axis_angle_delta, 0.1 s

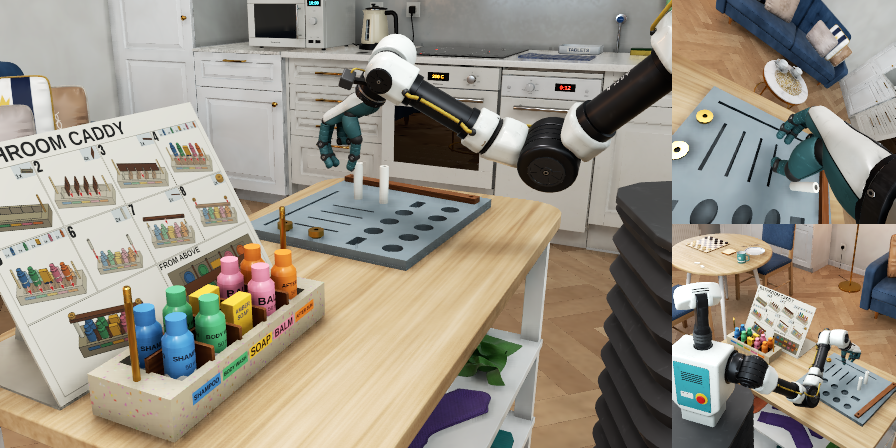R 578 -497 121, 1 0 -100, 83 -56 0, 29, tips 15 25 124, 24 69 125, 6 69 125, -10 41 65, -21 39 60. Base. Camera 431 775 429, 12 -94 -32, -99 -12 -1

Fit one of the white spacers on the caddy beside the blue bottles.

position: -1.1 -4.5 1.7; rotation: -0.01 0.02 -1.00 8.0; gripper: 2.9; thumb: 0.0 0.0 0.0; index: 0.0 0.0 0.0; middle: 0.0 0.1 0.0; ring: 0.0 0.0 0.0; little: 0.0 0.0 0.0
base: 0.0 0.0 0.0
